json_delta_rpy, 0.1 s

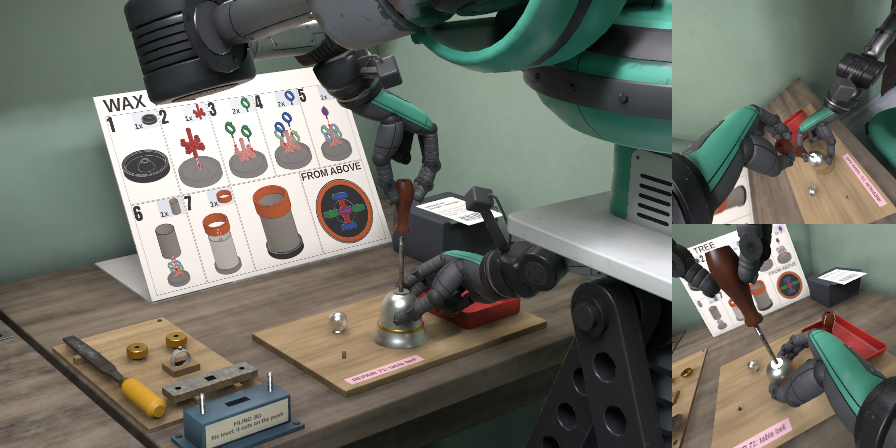R 452 -43 51, 46 65 -61, 82 -57 1, 42, tips 16 18 124, 24 74 126, 7 77 125, -10 43 56, -22 42 51. L 451 -42 202, 0 0 -100, 0 100 0, 18, tips 15 -31 124, 23 -62 125, 6 -65 125, -10 -43 56, -22 -41 51. Base. Camera -596 724 602, 80 -51 -32, -54 -84 0

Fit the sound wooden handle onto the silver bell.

{"right": {"grip": 0.28}, "left": {"position": {"x": -1.0, "y": 0.5, "z": -1.2}, "rotation": {"roll": -0.5, "pitch": -0.2, "yaw": 0.0}, "grip": 0.03}}
